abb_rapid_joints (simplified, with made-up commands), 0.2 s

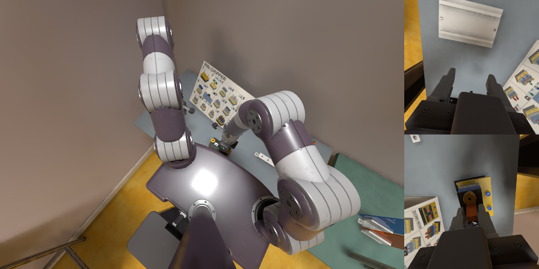R joints -53 27 45 96 0 12 143, 255 72 162, 0 0 -100, -100 0 0, 29. L joints 44 35 32 114 -4 -2 50, 264 387 149, 1 0 -100, 100 0 1, 66. Torso joints 912. Base. Camera -11 36 913, 31 22 -92, 57 -82 0
T_ROB_R: MoveAbsJ [-53.1,27.0,44.8,96.1,0.2,12.1,143.0], v10, fine, tool0;
T_ROB_R: g_MoveTo 29.0;
T_ROB_L: MoveAbsJ [44.1,35.3,31.8,114.1,-4.2,-1.8,50.2], v10, fine, tool0;
T_ROB_L: g_MoveTo 65.5;
Set_torso [911.9];
Set_base [0.0,0.0,0.0];

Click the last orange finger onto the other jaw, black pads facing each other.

T_ROB_R: MoveAbsJ [-53.0,26.7,44.8,96.4,0.2,12.1,142.8], v10, fine, tool0;
T_ROB_R: g_MoveTo 34.0;
Set_base [-0.1,0.2,0.0];
